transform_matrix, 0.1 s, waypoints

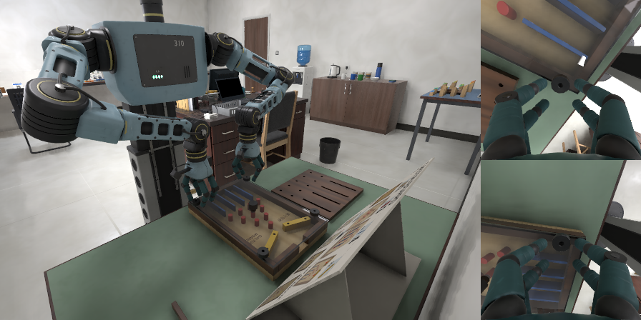R 303 -47 844, 1 0 -100, -99 -16 0, 39, tips 19 -27 131, 19 28 131, -19 27 131, -19 -27 131. L 294 167 843, 0 0 -100, -88 -47 0, 38, tips 18 27 131, 19 -27 131, -19 -26 131, -19 27 131. Base. Camera 859 -374 1256, -68 61 -41, 67 74 -2
right matrix: 0.162 -0.987 0.005 0.303 -0.987 -0.162 -0.003 -0.047 0.004 -0.004 -1.000 0.844; gripper: 0.039; thumb: 0.019 -0.027 0.131; index: 0.019 0.028 0.131; middle: -0.019 0.027 0.131; ring: -0.019 -0.027 0.131
left matrix: 0.468 -0.883 -0.003 0.294 -0.883 -0.468 0.002 0.167 -0.003 0.001 -1.000 0.843; gripper: 0.038; thumb: 0.018 0.027 0.131; index: 0.019 -0.027 0.131; middle: -0.019 -0.026 0.131; ring: -0.019 0.027 0.131
base: 0.000 0.000 0.000

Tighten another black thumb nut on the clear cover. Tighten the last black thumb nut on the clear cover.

right matrix: 0.867 -0.499 0.005 0.290 -0.499 -0.867 0.000 -0.055 0.004 -0.002 -1.000 0.845; gripper: 0.038; index: 0.019 0.027 0.131; ring: -0.019 -0.026 0.131
left matrix: 0.986 -0.166 0.001 0.286 -0.166 -0.986 0.004 0.154 0.000 -0.004 -1.000 0.842; thumb: 0.018 0.028 0.131; middle: -0.019 -0.027 0.131
base: -0.001 0.000 0.000
